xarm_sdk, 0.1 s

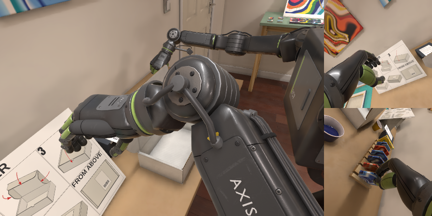R 626 -355 97, 31 -5 -95, 16 99 -1, 2, tips 15 39 124, 23 56 125, 6 56 125, -10 42 56, -22 42 51. L 471 325 353, 38 0 -93, -93 1 -38, 40, tips 15 -19 124, 21 -74 125, 4 -75 126, -12 -75 122, -28 -77 109. Base. Camera 273 529 614, 29 -75 -60, -94 -33 -5
right.set_servo_cartesian([625.8, -354.9, 96.8, -179.7, 18.2, 170.9])
right.set_gripper_position(13)
right.move_thumb(14.9, 39.3, 124.2)
right.move_index(23.3, 55.7, 125.1)
right.move_middle(5.8, 55.9, 125.0)
right.move_ring(-9.9, 41.8, 56.5)
right.move_little(-21.9, 41.8, 51.4)
left.set_servo_cartesian([470.7, 325.3, 353.5, -157.8, 0.1, -90.6])
left.set_gripper_position(356)
left.move_thumb(15.2, -19.3, 124.5)
left.move_index(21.0, -74.4, 125.3)
left.move_middle(4.1, -74.7, 125.6)
left.move_ring(-12.4, -74.8, 121.7)
left.move_little(-27.5, -77.0, 109.2)
base.move(0.0, 0.0, 0.0)

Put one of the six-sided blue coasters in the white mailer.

right.set_servo_cartesian([625.7, -355.0, 139.6, -179.7, 18.2, 170.8])
right.set_gripper_position(0)
right.move_thumb(17.2, 61.3, 114.5)
right.move_index(21.2, 44.9, 120.6)
right.move_middle(5.3, 45.2, 119.5)
right.move_ring(-10.7, 42.5, 55.8)
right.move_little(-21.5, 41.5, 51.5)
left.set_servo_cartesian([470.3, 325.5, 353.7, -157.8, 0.0, -90.6])
left.set_gripper_position(360)
left.move_thumb(15.3, -19.0, 124.5)
left.move_index(21.0, -74.7, 125.7)
left.move_middle(4.1, -75.2, 125.2)
left.move_ring(-12.5, -74.6, 121.7)
left.move_little(-27.5, -76.9, 109.2)
base.move(-0.1, -0.1, 0.0)
